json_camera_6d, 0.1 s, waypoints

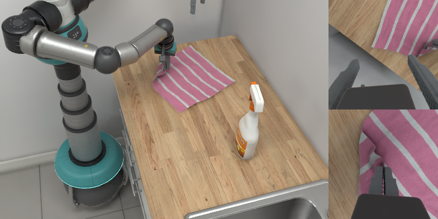R 11 -179 1531, 5 51 86, 98 15 -15, 2. L 135 -419 1482, -1 69 73, -49 63 -60, 80. Camera 1043, 1 -69 -73
{"right": {"position": [0.011, -0.179, 1.531], "rotation": [0.207, -0.848, 0.489, 0.977, 0.151, -0.151], "gripper": 0.002}, "left": {"position": [0.135, -0.419, 1.482], "rotation": [0.870, 0.362, -0.334, -0.493, 0.631, -0.599], "gripper": 0.080}}

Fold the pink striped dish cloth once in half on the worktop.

{"right": {"position": [-0.015, -0.189, 1.533], "rotation": [0.193, -0.809, 0.556, 0.980, 0.138, -0.141], "gripper": 0.000}, "left": {"position": [0.135, -0.419, 1.482], "rotation": [0.870, 0.362, -0.334, -0.493, 0.631, -0.599], "gripper": 0.080}}
